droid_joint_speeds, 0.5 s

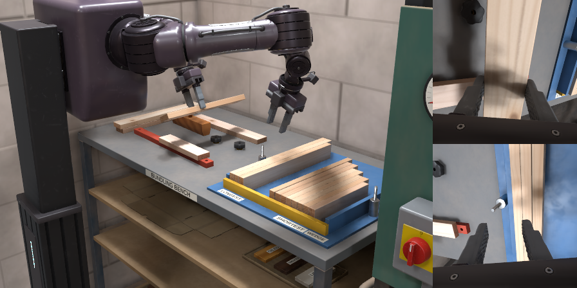R joints 98 38 -107 86 -64 21 -43, 543 -128 170, -3 33 -94, 8 -94 -34, 43. L joints 92 62 -104 101 -58 19 -44, 489 209 150, 4 -47 -88, 7 -88 47, 49. Torso joints 816. Base. Camera -490 -1245 685, 55 76 -36, 81 -59 -1

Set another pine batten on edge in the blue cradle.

[-0.21, 0.09, 0.25, 0.07, 0.30, 0.18, 0.10, 0.61, -0.19, -0.31, 0.12, 0.08, 0.42, -0.07, 0.39, 0.64, -0.004, 0.000, 0.000, 0.000]
